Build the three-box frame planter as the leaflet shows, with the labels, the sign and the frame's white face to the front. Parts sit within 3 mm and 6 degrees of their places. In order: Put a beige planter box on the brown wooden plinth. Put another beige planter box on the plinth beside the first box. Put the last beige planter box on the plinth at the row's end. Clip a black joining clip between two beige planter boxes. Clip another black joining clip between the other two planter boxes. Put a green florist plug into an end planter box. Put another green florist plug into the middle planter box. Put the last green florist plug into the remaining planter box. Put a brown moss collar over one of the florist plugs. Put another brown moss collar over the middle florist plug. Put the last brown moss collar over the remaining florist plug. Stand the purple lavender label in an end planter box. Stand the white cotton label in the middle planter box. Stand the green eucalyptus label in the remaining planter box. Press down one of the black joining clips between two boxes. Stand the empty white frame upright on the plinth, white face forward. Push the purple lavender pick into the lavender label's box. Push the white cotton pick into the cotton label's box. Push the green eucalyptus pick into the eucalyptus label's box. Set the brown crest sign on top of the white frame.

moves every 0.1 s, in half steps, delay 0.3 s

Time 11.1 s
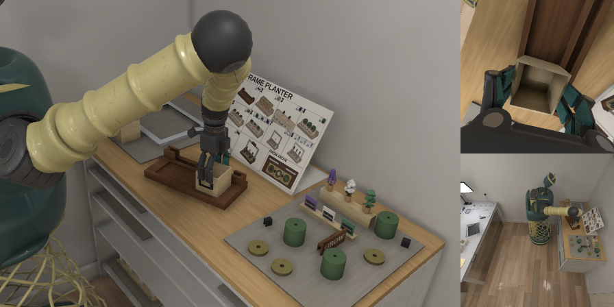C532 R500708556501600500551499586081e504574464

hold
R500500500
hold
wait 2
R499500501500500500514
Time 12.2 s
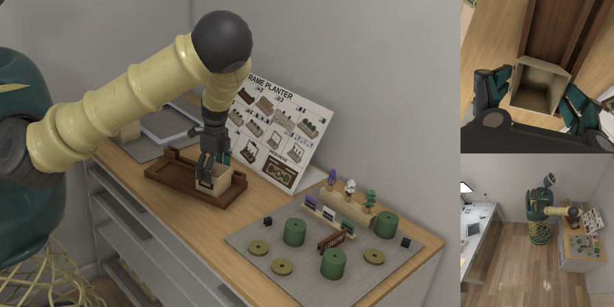C532 R500709556501600500551499586095e504574464

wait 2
R499492501
R499474501
R493456504500502500500
R480448517500510500500
R463452534500522500500e476466524
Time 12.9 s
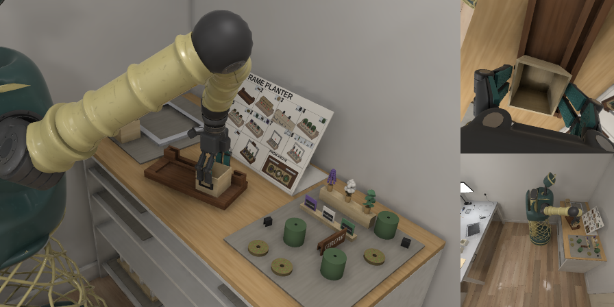C532 R500708556501600500551499586095e504574464

R442468555500534500500e472460562
R439484555500536500500e478470571
R465494533500520500500e506508528
Re532542482
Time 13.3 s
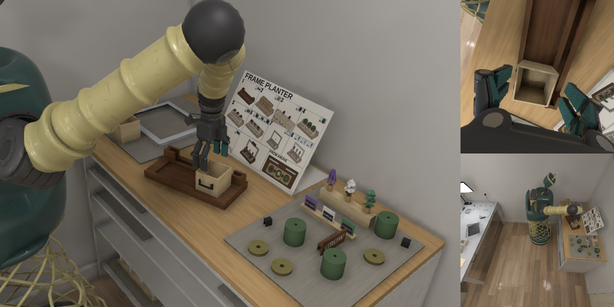C532 R496698559501600501558499581095e499568464

R504502496e541554467
R501502499e541556470
Re538556473
Re535556473
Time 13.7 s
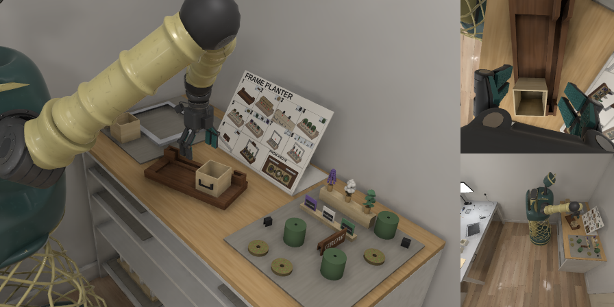C532 R488696567501600500571499570095e500567471

Re532556476
R500502500500502500508e531556480
R476500524500516500500e517526520
R441498554499534501500e496486575
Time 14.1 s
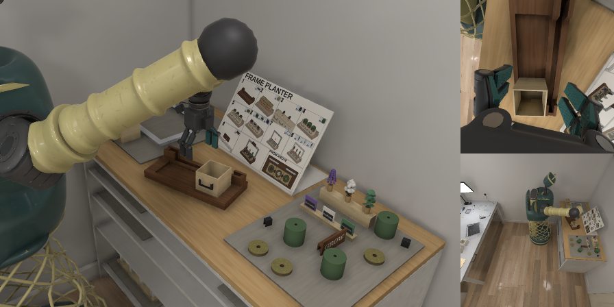C532 R488696567501600500571499570095e508579465

R420496572499546501500e479462606
R417496578500548500500e471460612
R418496574500548500500e465462612
R422498572500548500500e459466609
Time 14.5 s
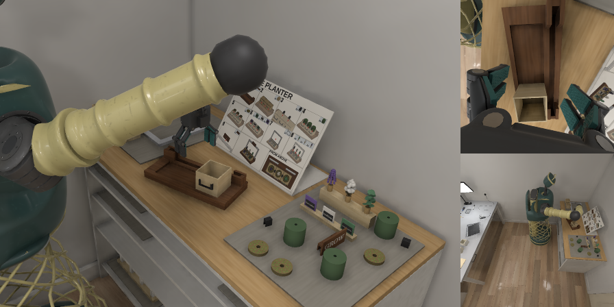C532 R483696572500600500580500560103e511584470

R421498574501548501500e452468605
R420496575503548500500e448470601
R421494574503548500500e444472599
R421496574501548501500e438474596
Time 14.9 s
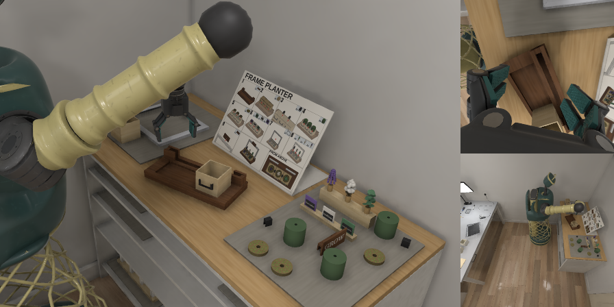C532 R465695589501600499596500527103e504576495

R421498574501548501500e434478592
R420496575501548501500e430480588
R421496574501548501500e425482584
R421498574503548500500e422486581
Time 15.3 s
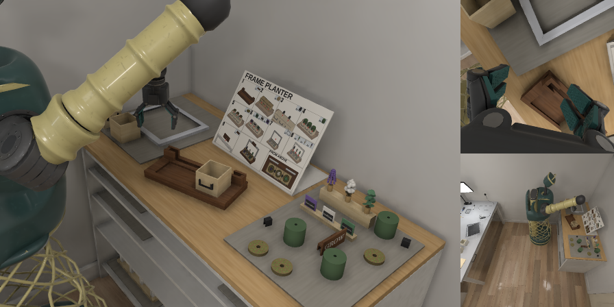C532 R448695606500600499599499490103e491569518

R421498574501548499500e420488578
R421498574501548501500e417490572
R431510564501542501500e424500565
R444526551503534500500e438510560
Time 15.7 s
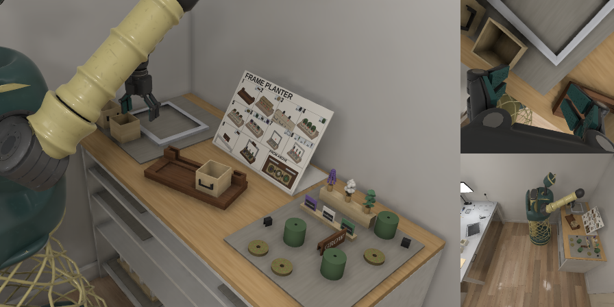C532 R430694623500600499589500454103e475565538

R466536534503522500500
R487536516501510501500
R497524503
hold
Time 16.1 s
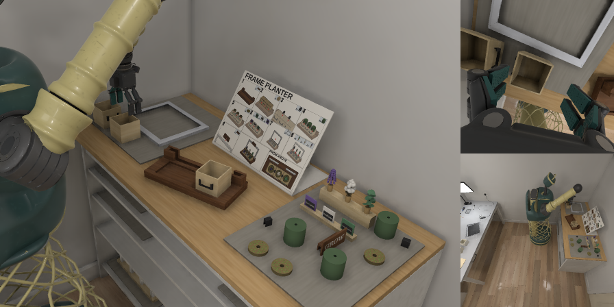C532 R415697637500600500569500428103e458565554

hold
hold
hold
hold
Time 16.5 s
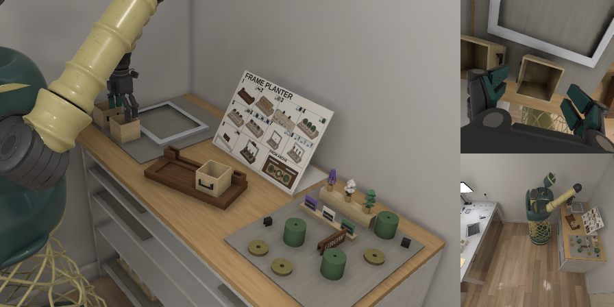C532 R413702639500600500566500425103e456567558

R501500499
hold
hold
R503512500
R503524500499500499500
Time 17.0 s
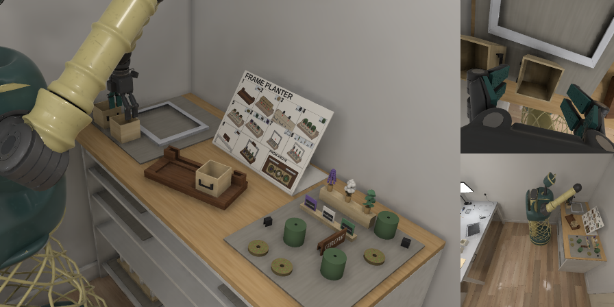C532 R413702639500600500566500425103e456567558

R500530500
R500530500
R499528499
R499522499e501512510
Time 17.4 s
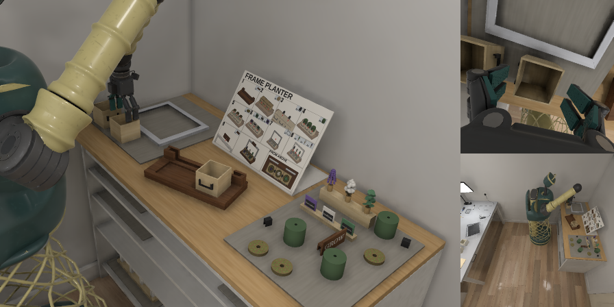C532 R414705639500600500566500425103e455568559

R500512500
hold
hold
R500498500500500500469
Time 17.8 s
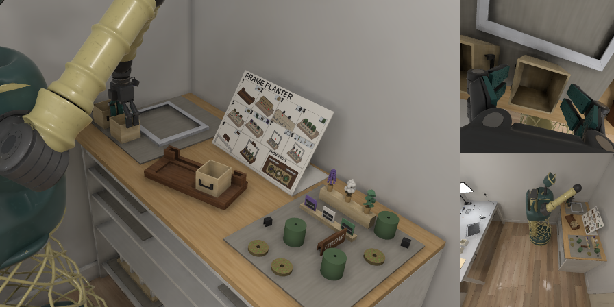C532 R413711639500600500566500425103e454571562

hold
hold
hold
hold
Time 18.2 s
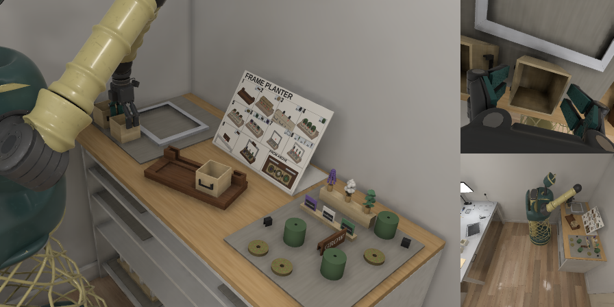C532 R413711639500600500566500425099e455572562

hold
R500482500
R501458499
R504432493500498500500e514470463
R511422486500490500500e527468450
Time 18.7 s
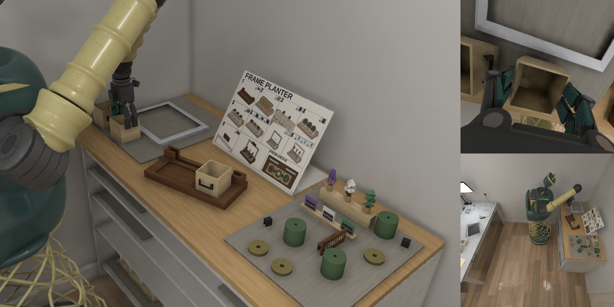C532 R413711639500600499566500425081e455572562

R535438465500470500500e551476438
R556464440499454501500e578492428
R569484428499446501500e590504423
R573496423500442500500e587512423
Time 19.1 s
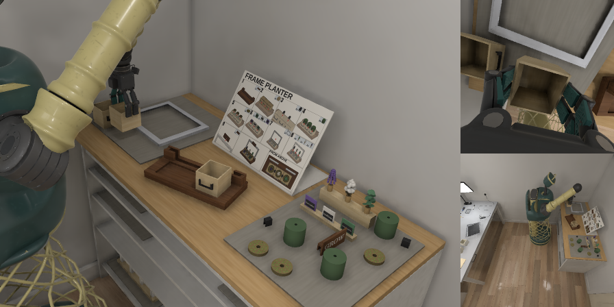C532 R416696637501600500571500430081e457565554

R572502425499440499500e583518422
R570502423499440499500e582522418
R570500423497442500500e578524414
R572500425497442500500e573526409
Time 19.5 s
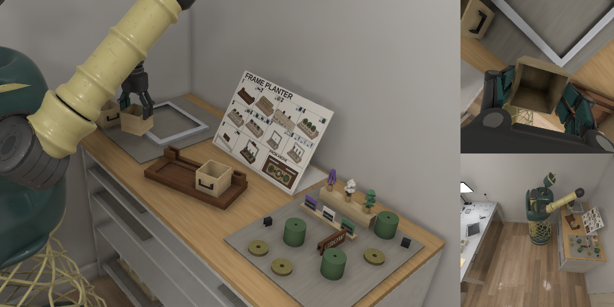C532 R431693621500600501594500465081e475565537

R572500425499442499500e569530405
R570500426500442500500e563530402
R570502426500442500500e558532399
R572502425499442499500e552536397
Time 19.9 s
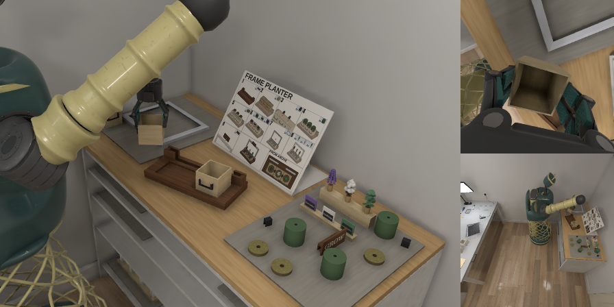C532 R446693604500600500599500510081e493570517

R570500423499442499500e545540395
R570500426499442499500e539538392
R568506429499444499500e532540397
R566516433497450500500e527542405
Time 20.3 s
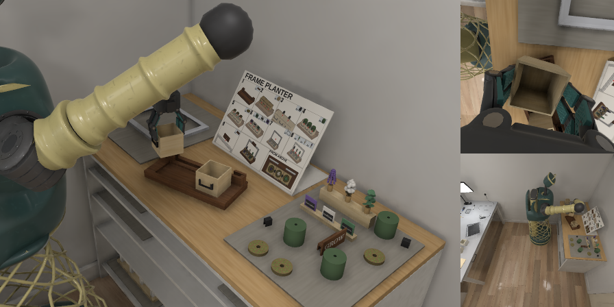C532 R462693587500600501585499553081e506578494

R555530448497464500500e521540433
R541540465499478499500e517534460
R524540482499488499500
R511532491
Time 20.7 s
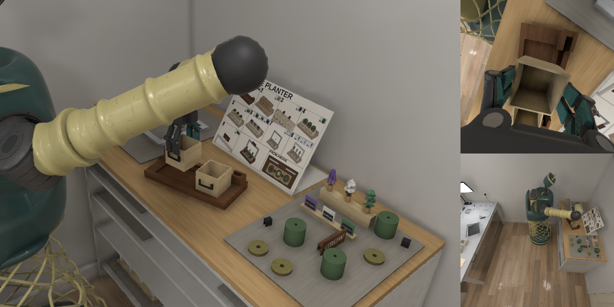C532 R476696571500600501558500581081e513587470

R504516496
R501504499
hold
hold
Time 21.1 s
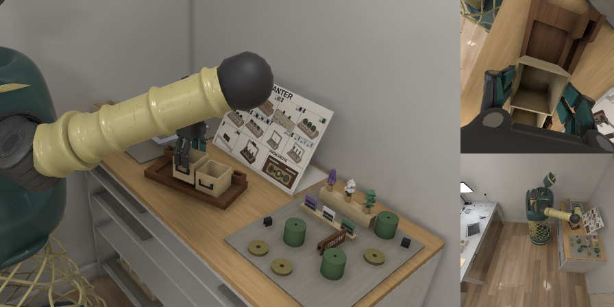C532 R481704567500600500551500586081e516593465

hold
hold
R499498501
hold
hold
R499500501
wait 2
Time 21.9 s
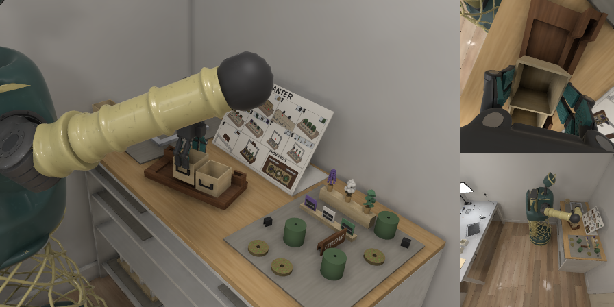C532 R481704567500600500552500586081e516593465

hold
R501500499496498501500
R504502499494498503500
R504504501494500503500
R503504500496500501500
R500504500
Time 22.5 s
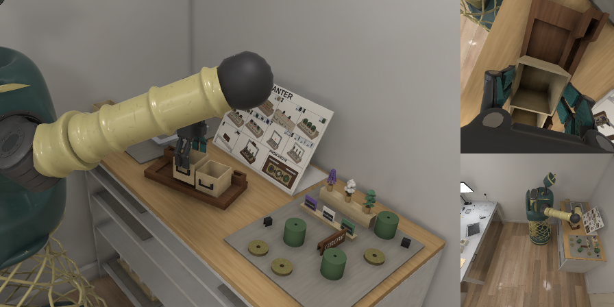C532 R482704567499600498551502586081e516593466

R500504500
R501506501
R501506501
R500506503
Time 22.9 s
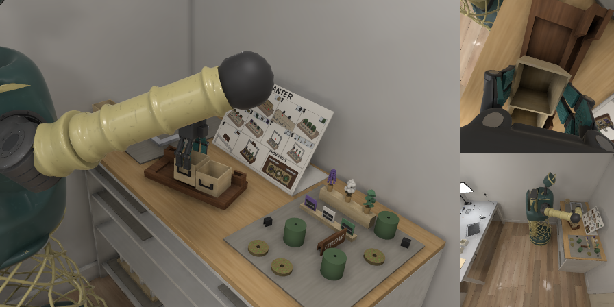C532 R482705567498600496551505586081e516594467

R499506501501500499500
R499506499503500497500
R499506496506500497500
R500506494507500499500
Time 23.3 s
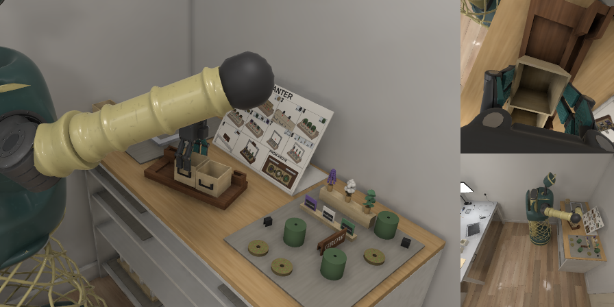C532 R482706567498600496551504586081e516594468

R499504496506500497500
R499504499
R499504501
R499504501e503508500
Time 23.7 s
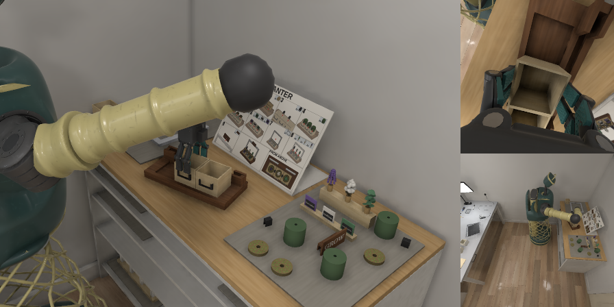C532 R482708566500600500551500586081e516595466

hold
hold
hold
R499500501
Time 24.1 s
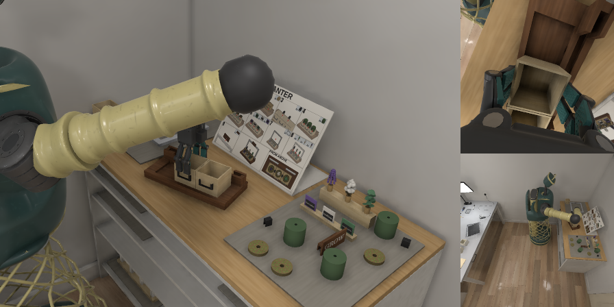C532 R482708566501600501551499586081e517595465

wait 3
R500500500500500500514
R500502500500500500513
R499504499
hold
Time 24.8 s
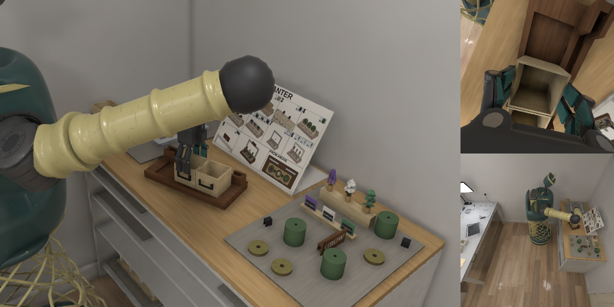C532 R482708566501600501551499586081e517595466

hold
hold
hold
hold
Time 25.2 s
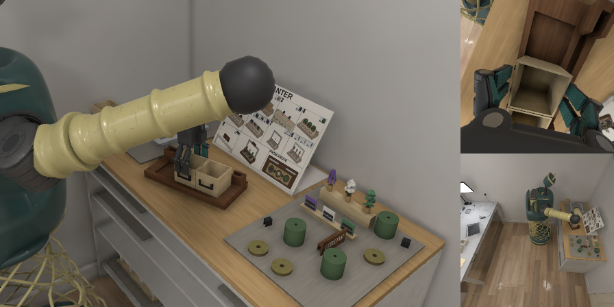C532 R482709566501600501551499586095e517596466

R499492501
R499474501
R494456506500498500500
R482448518500492500500e489478506
R463452537500486500500e490478535
R445470558500480500500e490478572
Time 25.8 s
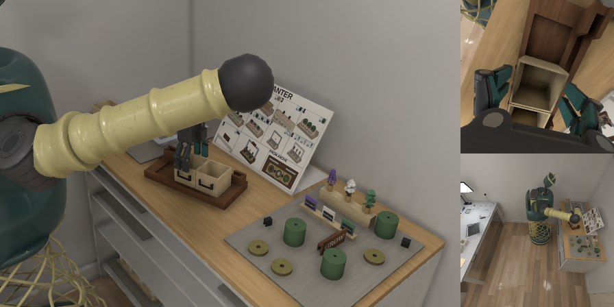C532 R482705566501600501551499586095e516594465

R432486574499474501508e489482599
R424494579499470501500e486488610
R422498581500470500500e482492612
R424498579500470500500e481498608
